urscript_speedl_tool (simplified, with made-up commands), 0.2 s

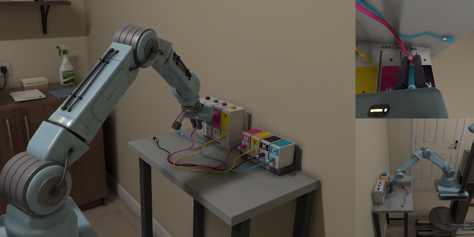R 70 449 1253, 22 88 42, -88 0 47, 11. Camera 525, 0 32 95, 100 0 0

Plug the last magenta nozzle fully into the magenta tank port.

speedl(in_tool([0.015, -0.075, 0.017, 0.34, -0.02, 0.63]), a=5)
rq_move(254)
